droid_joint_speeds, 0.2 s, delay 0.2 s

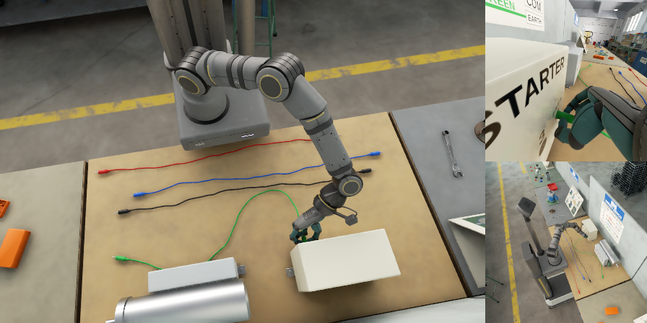R joints -53 59 -17 76 139 -64 -3, 538 203 58, 62 -7 -78, -12 -99 0, 4, tips 14 28 90, 15 50 93, 5 38 52. Torso joints 573. Base. Camera 637 36 918, -41 5 -91, 19 98 -3

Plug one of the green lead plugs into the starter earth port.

[-0.25, -0.59, -0.02, 0.65, -0.29, 0.25, 0.02, 0.86, 0.000, -0.010, 0.000, -0.005, 0.025, -0.002, 0.000, -0.005, 0.022, 0.000, 0.000, 0.000, 0.00]
